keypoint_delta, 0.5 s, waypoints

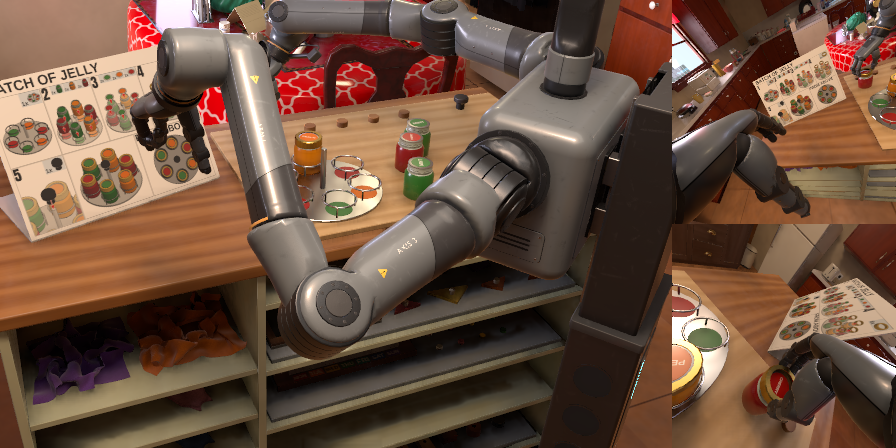R -142 768 1607, -1 100 2, -80 1 -60, 50, tips 16 15 124, 27 82 125, 6 81 124, -14 43 56. L -206 553 1038, 12 98 14, 75 0 -66, 95, tips 17 9 123, 29 -102 124, 6 -103 124, -13 -40 67. Base. Camera 870, 2 54 84, 100 -4 0

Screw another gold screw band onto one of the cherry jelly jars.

R500505497501500459501498542t503529494i499484498m500486497r500500500 L500500500500500500500500500t500500500i500500500m500499500r500500499 B500500500
